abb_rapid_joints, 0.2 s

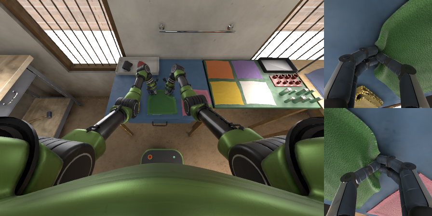R joints -10 43 40 32 -103 60, 649 -65 777, 2 -2 -100, 67 -74 3, 0, tips 0 -4 141, 12 6 144, -12 6 144. L joints -8 40 45 33 -105 61, 646 86 777, 2 3 -100, -64 -77 -4, 0, tips 0 6 142, 12 -9 145, -12 -5 144. Torso joints 590. Base. Head 0 63. Camera 98 0 1575, 45 0 -89, 0 -100 0
T_ROB_R: MoveAbsJ [-10.1,42.9,40.2,32.5,-103.2,59.6], vmax, fine, tool0;
T_ROB_R: g_MoveTo 0.0;
T_ROB_R: Set_thumb [0.0,-3.8,141.4];
T_ROB_R: Set_index [11.5,6.1,143.9];
T_ROB_R: Set_middle [-11.5,6.4,144.0];
T_ROB_L: MoveAbsJ [-8.2,40.4,44.8,32.7,-104.9,61.2], vmax, fine, tool0;
T_ROB_L: g_MoveTo 0.0;
T_ROB_L: Set_thumb [0.0,5.7,142.1];
T_ROB_L: Set_index [11.5,-8.9,145.0];
T_ROB_L: Set_middle [-11.5,-5.4,143.9];
Set_torso [589.5];
Set_base [0.0,0.0,0.0];
Set_head [0.0,63.1];

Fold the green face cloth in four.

T_ROB_R: MoveAbsJ [-10.1,43.1,39.8,32.5,-103.0,59.4], vmax, fine, tool0;
T_ROB_R: Set_thumb [0.0,0.9,140.0];
T_ROB_R: Set_index [11.5,1.6,143.0];
T_ROB_R: Set_middle [-11.5,1.3,142.6];
T_ROB_L: MoveAbsJ [-8.2,40.3,44.8,32.7,-104.9,61.2], vmax, fine, tool0;
T_ROB_L: Set_thumb [0.0,0.5,140.1];
T_ROB_L: Set_index [11.5,-1.7,143.1];
T_ROB_L: Set_middle [-11.5,-0.6,142.8];
Set_head [0.1,63.0];
